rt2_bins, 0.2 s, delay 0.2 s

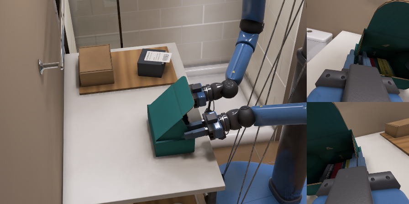R 435 -100 944, 98 -17 -12, -17 -98 -2, 6. L 450 92 948, 98 -11 -15, -11 -99 2, 24. Base. Camera 866 1162 2057, -20 -74 -64, -96 29 -3

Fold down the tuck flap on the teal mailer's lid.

0 128 128 128 128 128 128 255 125 140 140 131 151 146 173 128 128 128
